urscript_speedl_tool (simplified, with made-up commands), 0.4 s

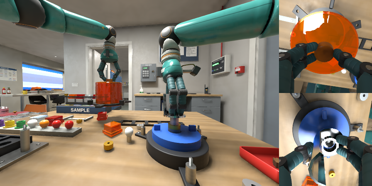R 100 55 273, -1 98 -20, -9 -20 -98, 38, tips 0 -29 145, 12 26 146, -12 27 147. L -158 -63 496, 0 100 0, 100 0 6, 25, tips 0 21 145, 12 -21 146, -12 -23 147. Base. Camera 163, 0 3 100, 100 0 0

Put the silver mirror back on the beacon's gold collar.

right: speedl(in_tool([0.000, 0.006, 0.006, 0.09, 0.01, 0.00]), a=5)
right: rq_move(208)
right: set_thumb([0.000, 0.000, 0.000])
right: set_index([0.000, 0.000, 0.000])
right: set_middle([0.000, 0.000, 0.000])
left: speedl(in_tool([0.000, 0.000, 0.000, 0.00, 0.00, 0.00]), a=5)
left: rq_move(234)
left: set_thumb([0.000, 0.000, 0.000])
left: set_index([0.000, 0.000, 0.000])
left: set_middle([0.000, 0.000, 0.000])
set_base([0.000, 0.000, 0.000])
